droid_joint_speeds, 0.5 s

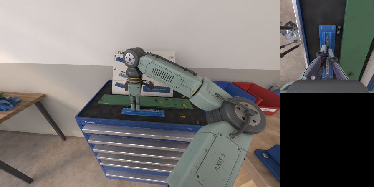R joints 55 109 -63 109 118 -107 -23, 624 32 40, 0 1 -100, 100 -7 0, 3. Torso joints 570. Base. Head 1 32. Camera 245 2 361, 84 2 -54, 2 -100 0

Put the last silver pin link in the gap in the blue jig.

[0.01, -0.02, -0.03, 0.03, -0.02, 0.03, 0.00, 1.00, 0.001, 0.000, 0.000, 0.000, 0.00, 0.00]
